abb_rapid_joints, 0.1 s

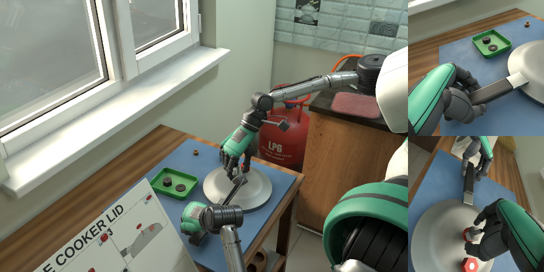R joints 100 41 -101 94 112 -49 -36, 510 -45 80, -1 0 -100, 18 98 -1, 23, tips 15 20 124, 15 73 125, 6 44 74, -10 40 66, -21 39 59. L joints 13 40 -17 128 30 -70 53, 477 145 45, 9 -40 -91, -99 -13 -4, 26, tips 15 -25 124, 20 -66 126, 4 -66 125, -12 -65 122, -28 -63 109. Torso joints 230. Base. Camera -1 690 819, 54 -62 -56, -76 -64 -3
T_ROB_R: MoveAbsJ [100.1,40.9,-101.0,94.3,112.0,-48.7,-35.9], vmax, fine, tool0;
T_ROB_R: g_MoveTo 23.0;
T_ROB_R: Set_thumb [14.9,20.5,124.3];
T_ROB_R: Set_index [15.3,73.0,125.1];
T_ROB_R: Set_middle [5.8,44.0,74.3];
T_ROB_R: Set_ring [-9.9,40.1,66.0];
T_ROB_R: Set_little [-21.3,38.8,59.3];
T_ROB_L: MoveAbsJ [13.4,39.5,-16.9,128.3,30.0,-70.3,53.0], vmax, fine, tool0;
T_ROB_L: g_MoveTo 26.1;
T_ROB_L: Set_thumb [15.2,-24.7,124.4];
T_ROB_L: Set_index [19.8,-66.0,125.6];
T_ROB_L: Set_middle [4.4,-65.6,125.4];
T_ROB_L: Set_ring [-12.3,-64.9,121.6];
T_ROB_L: Set_little [-28.1,-62.9,108.7];
Set_torso [230.5];
Set_base [0.0,0.0,0.0];

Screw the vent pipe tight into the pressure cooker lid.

T_ROB_R: MoveAbsJ [93.8,33.0,-92.4,79.3,121.4,-68.6,-68.2], vmax, fine, tool0;
T_ROB_R: g_MoveTo 22.3;
T_ROB_R: Set_thumb [14.8,20.1,124.3];
T_ROB_R: Set_index [15.1,71.9,125.1];
T_ROB_R: Set_middle [5.4,44.2,74.8];
T_ROB_R: Set_ring [-10.0,40.2,65.3];
T_ROB_R: Set_little [-21.1,39.0,58.5];
T_ROB_L: MoveAbsJ [13.4,39.4,-17.0,128.3,29.7,-70.4,53.3], vmax, fine, tool0;
T_ROB_L: g_MoveTo 11.1;
T_ROB_L: Set_thumb [17.4,-55.7,113.4];
T_ROB_L: Set_index [19.6,-49.2,120.0];
T_ROB_L: Set_middle [3.9,-59.5,123.0];
T_ROB_L: Set_ring [-11.8,-63.0,121.3];
T_ROB_L: Set_little [-26.7,-59.9,108.4];
Set_base [0.0,-0.1,0.0];
